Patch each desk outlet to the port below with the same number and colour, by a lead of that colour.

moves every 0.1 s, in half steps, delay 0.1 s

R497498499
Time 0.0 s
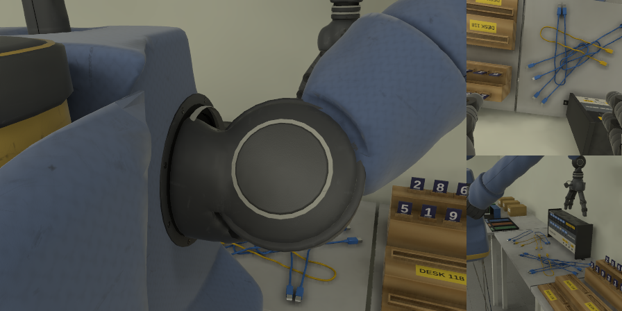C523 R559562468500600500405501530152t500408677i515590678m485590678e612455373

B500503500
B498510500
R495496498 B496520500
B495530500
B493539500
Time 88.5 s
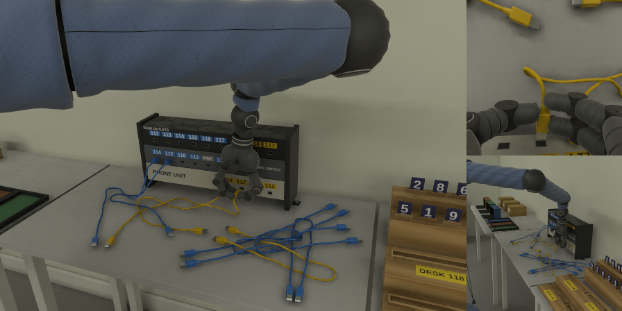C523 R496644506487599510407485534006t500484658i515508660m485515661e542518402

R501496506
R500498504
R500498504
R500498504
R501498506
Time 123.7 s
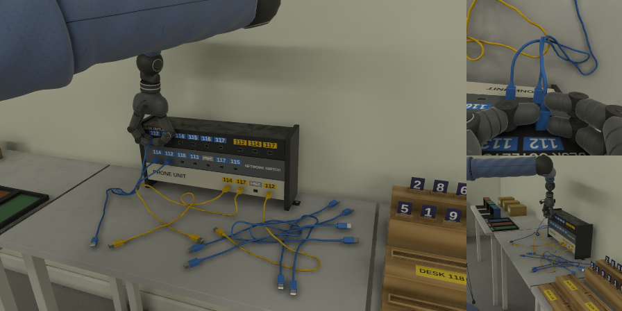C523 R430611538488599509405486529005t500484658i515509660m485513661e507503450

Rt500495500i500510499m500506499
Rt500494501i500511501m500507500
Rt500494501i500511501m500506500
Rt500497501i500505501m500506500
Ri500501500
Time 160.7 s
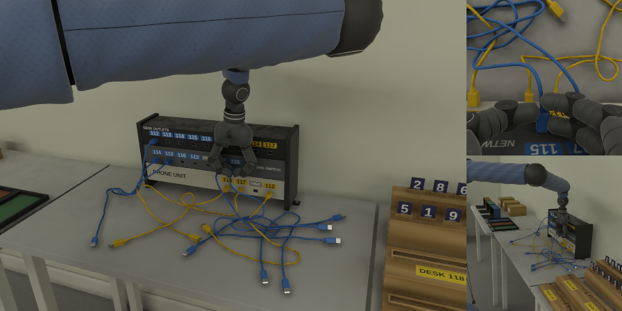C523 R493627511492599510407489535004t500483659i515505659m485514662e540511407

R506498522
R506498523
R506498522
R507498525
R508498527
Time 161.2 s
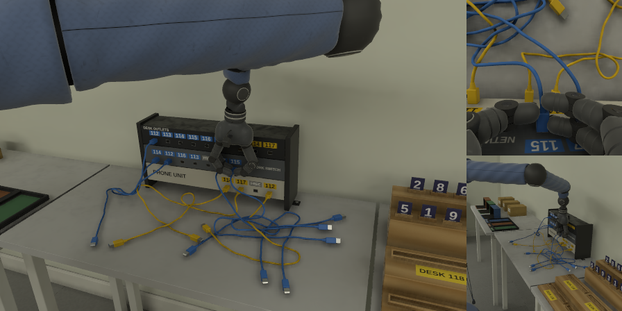C523 R494627512492599511407488534004t500483659i515506659m485514662e539511407

R509498529
hold
Re492492512
R509498529
hold
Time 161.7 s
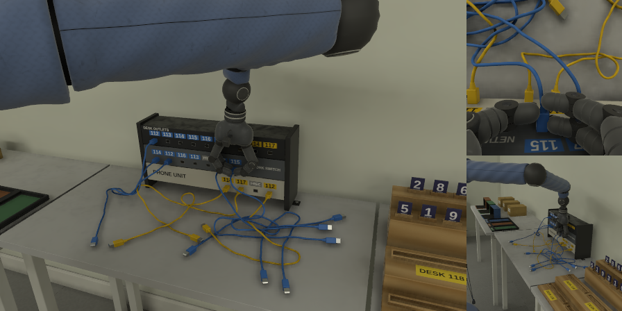C523 R494627512492599510407489535004t500483659i515506659m485514662e539511408

R508498527
R504498514
R498498501
R497500497
R496500495
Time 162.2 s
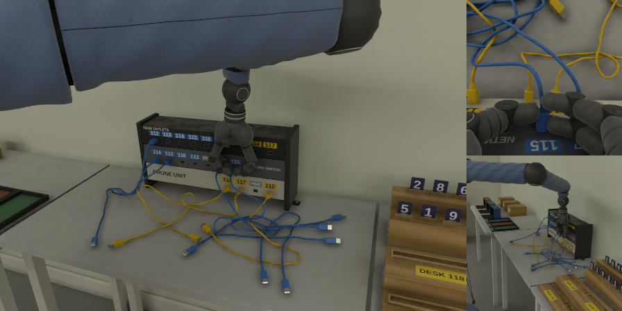C523 R494627512492599511407489535004t500483659i515506659m485514662e540510407

hold
hold
R496498500t500520486i500486491m500481488
Rt500511493i500497496m500491493
Rt500499498i500510500m500503497
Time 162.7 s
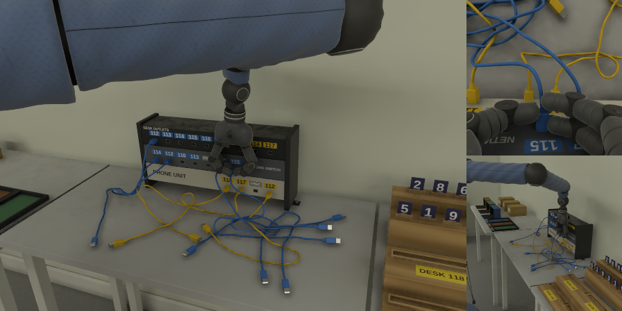C523 R494627512492599511407489535004t500483659i515506659m485514662e540510407

Rt500495499i500515501m500507498
Rt500493501i500515502m500507499
R497494497t500494501i500509501m500506500
R491476484t500498500i500503500m500505500
R485454467t500498500i500502500m500505501
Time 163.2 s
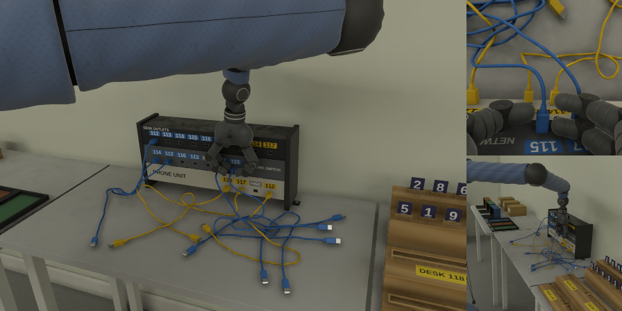C523 R494627512492599511407488535022t500477659i515521660m485521659e540510406

R474442439500498500500m500502501
R466446417499492498500t500498500i500502500e524476443
R467466409498474496500
R468488411498456496500
R466508406497442497500
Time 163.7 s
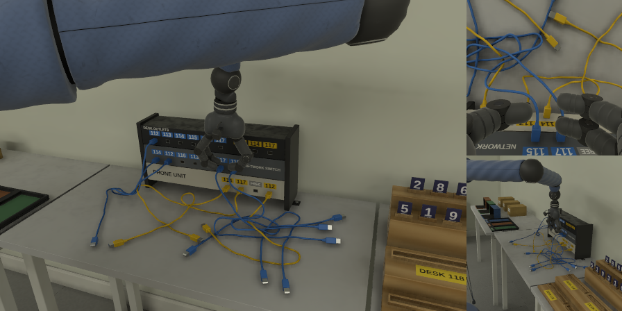C523 R488616496493599511404490527027t500475659i515524660m485524660e545505394

R463522400496432495500e515506460
R466552417497428495500e508516479
R476580443499430494500e503530497
R487590471500438496500
R494582492501450497500
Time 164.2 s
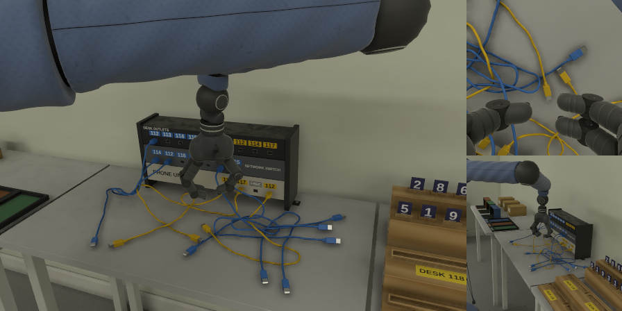C523 R480626474493600506405495469027t500474659i515524660m485524660e547508387

R499570498501470497500e495526518
R498556496501486497500
R497528499
hold
hold
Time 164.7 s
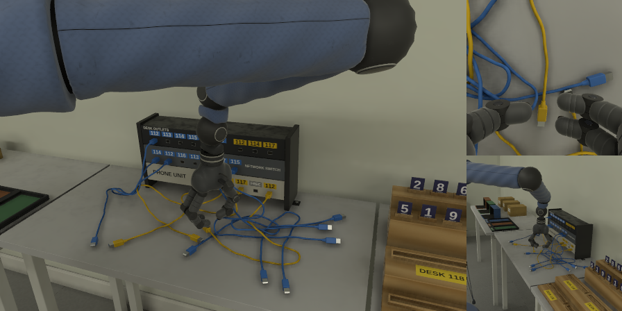C523 R480644473494600504416497445027t500474659i515524660m485524660e546515391

R497496499500500500500
R498498496
R504506480499500498500
R509514463498502496500
R515522447496504495500
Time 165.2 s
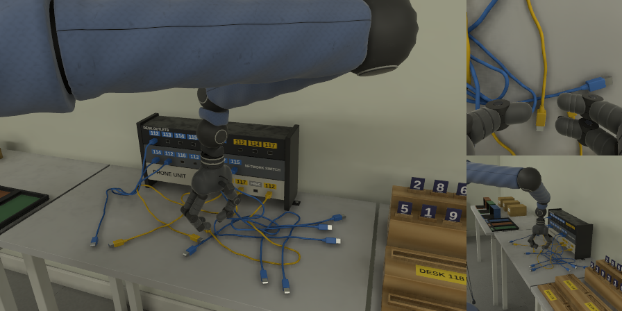C523 R480645470494600504416497445027t500474659i515524660m485524660e546515390

R518526443495506494500
R515534451495504494500
R510538465497504493500
R504534480e497514503
R499522494
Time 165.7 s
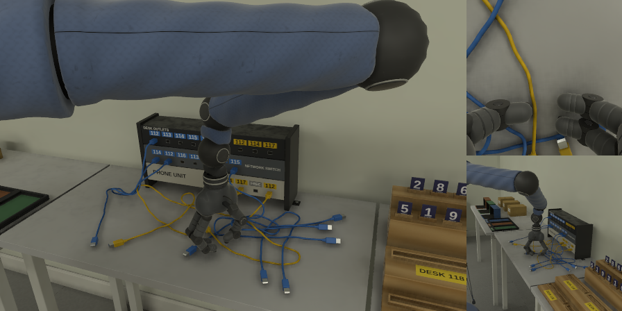C523 R485654459500600500414500449027t500474659i515524660m485524660e548519385

R497510499
hold
hold
Rt500505500i500496500m500496500
hold
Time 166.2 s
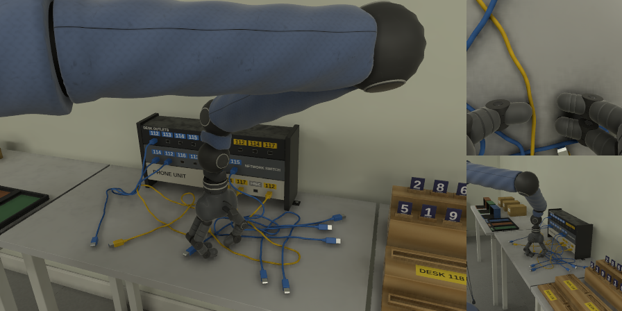C523 R485656459500600500414500449027t500475658i515523660m485524660e548520386

Rt500505500i500496500m500495500
Rt500503501i500496501m500496501
Rt500502501i500496501m500496501
Rt500502501i500496501m500496501
Rt500503500i500495500m500495500
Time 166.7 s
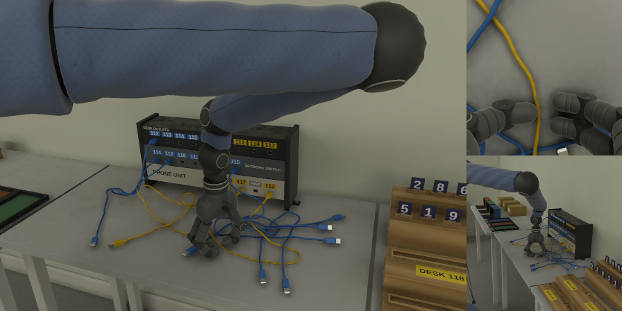C523 R485656459500600500414500449014t500481658i515517660m485517660e548520386

Rt500504500i500495500m500495500
Rt500504500i500495500m500495500
Rt500503500i500496500m500496500
Rt500503501i500496501m500496501
Rt500503501i500496501m500496501
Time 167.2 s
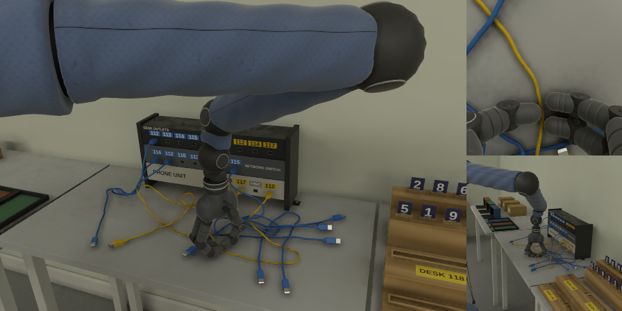C523 R485656459500600500414500449003t500485658i515510659m485510659e548520386

Rt500504501i500496501m500496501
Rt500504500i500495500m500495500
Rt500505500i500495500m500495500
Rt500500499i500499500m500498500
Rt500503498i500498498m500498498
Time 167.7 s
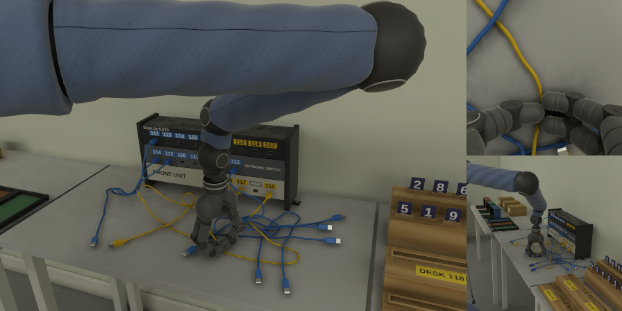C523 R485656459500600500414500449000t500488659i515506661m485507661e548520386

Rt500505497i500496497m500496497
Rt500507496i500495497m500495497
Rt500506497i500495498
R496498500500498500500t500506497
R489492496500494500500
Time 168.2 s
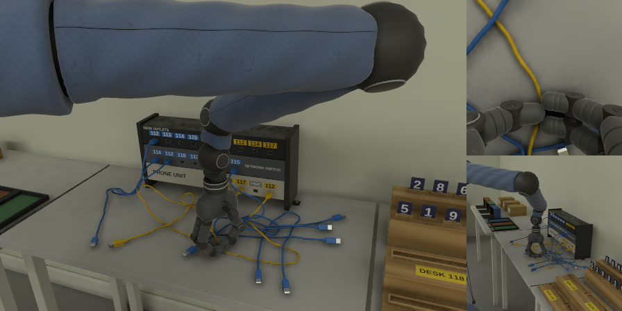C523 R485656459500600500414500449000t500489658i515506660m485506660e548520386

R480484489500486500500
R467484482500476500500
R458490475500468500500
R461502476500472500500
R469508481500480500500
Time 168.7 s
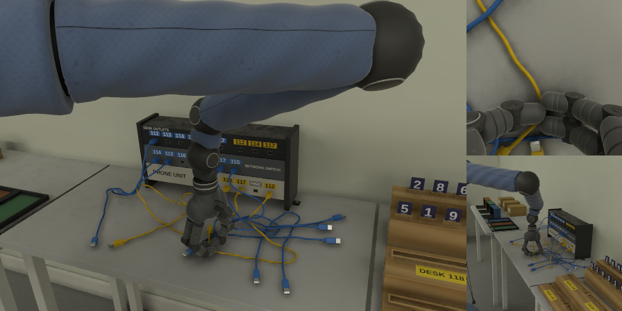C523 R478654455500600500425500433000t500489658i515505660m485506660e547520387

R482506490
Rm500496498
Rt500501498i500501499m500501499
Rt500492500i500511500m500511501
Rt500486500i500518500m500518500
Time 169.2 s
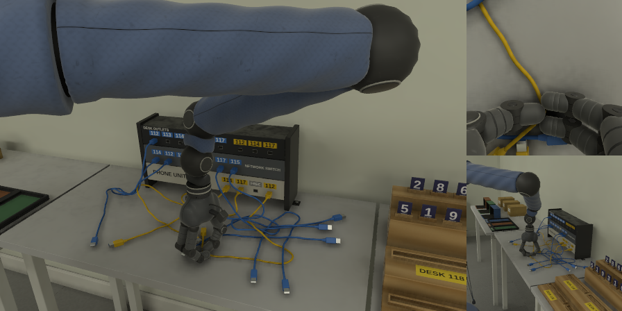C523 R475655453500600500430500429000t500489658i515505660m485506660e547521388

Rt500485502i500517501
Rt500491500m500510500
Rt500497500
hold
hold
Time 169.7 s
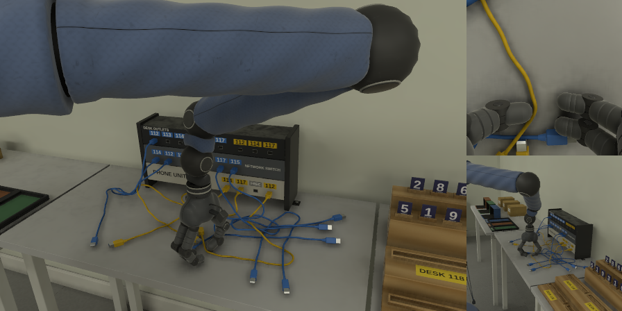C523 R475655453500600500429500429027t500474659i515524661m485523660e547521388

hold
R497494499
R496476502501502502500e503486492
R494458507501506502500
R485456525502510504500
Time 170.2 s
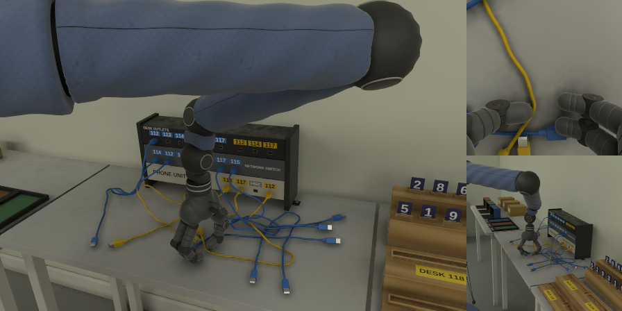C523 R475653454499600501429500430027t500475659i515524661m485524660e547520388

R475462542503512505500
R470472555503514505500
R469478556503514505500
R471482551503512505500
R476484539503508505500
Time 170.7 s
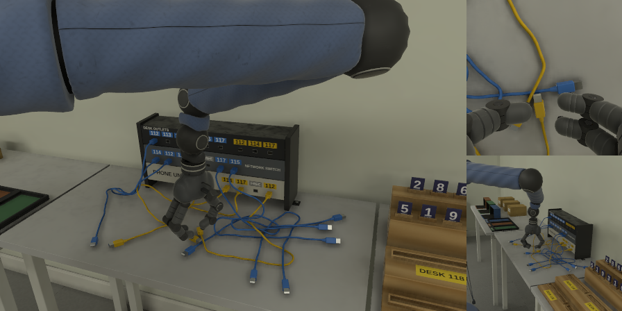C523 R468645466495600503421497439027t500475659i515524661m485524660e545517394

R486490522
hold
hold
hold
R501506517502508499500e494500511
R504516538501518497500
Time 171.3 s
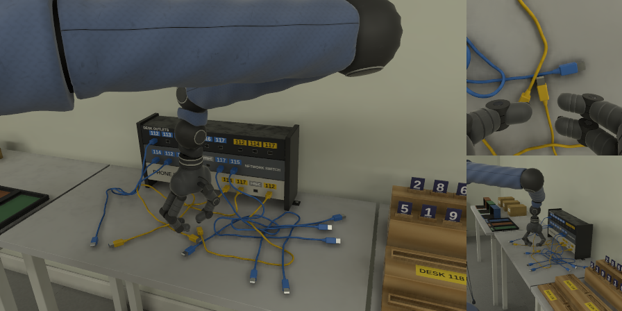C523 R466643470493600504420496441027t500475659i515524661m485524660e544517397

R506524552499530498500
R507528554500536500500
R507534543502534499500
R504536529502524499500
R501532513502512499500
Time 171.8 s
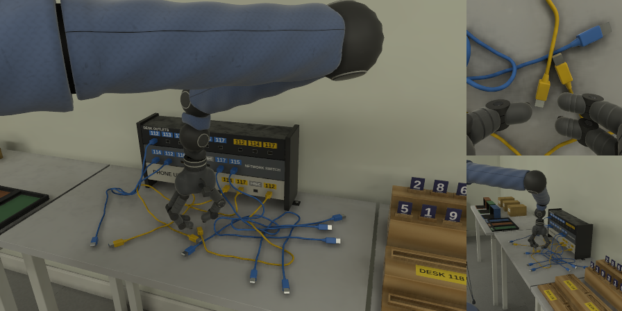C523 R468650481494600505408497460027t500475659i515524661m485524660e540520405

R499522503502504499500
R498512496
hold
R499504498
Rt500499501
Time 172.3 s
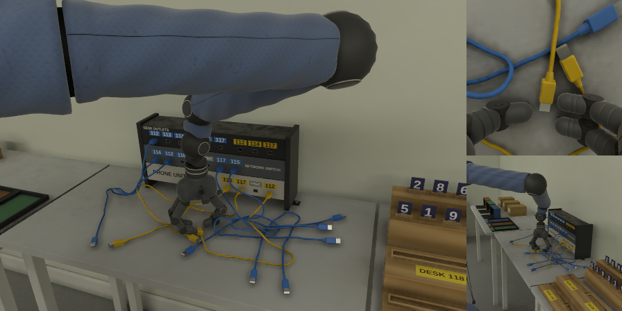C523 R469656484495600506405497468026t500475658i515524659m485524660e539524407

R498504496
R502502486
R505502472e510500478
R507502462i500501502e514498469
R508500461t500499502e514502467
R508500461e514502467
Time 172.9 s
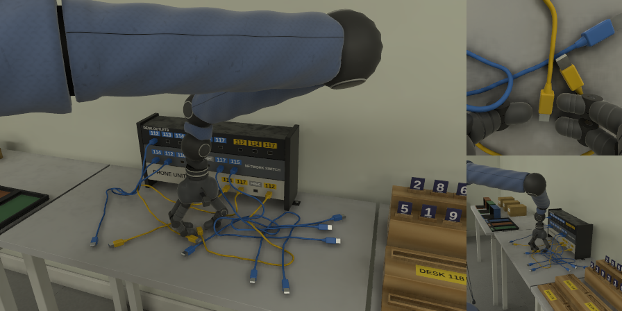C523 R470656481495600506405497468026t500475658i515523659m485524660e541523404

R507500466i500502502
R503500477t500498501i500502502
hold
Ri500502502
Rt500499501
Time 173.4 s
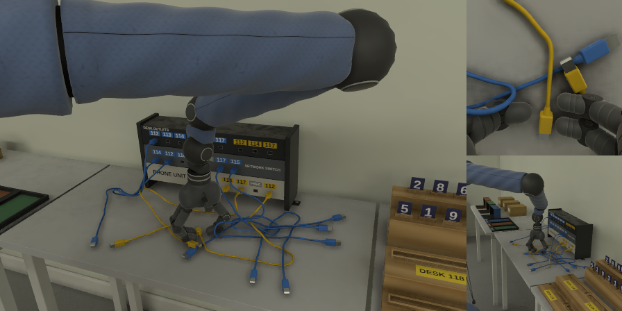C523 R471655474495600506405497468027t500474659i515524660m485524660e543523398

hold
R498502496i500503502
R497502497
R493504499t500504500i500497501m500496500
Rt500505500i500495500m500495500
Ri500495500
Rt500503500i500495500m500495500
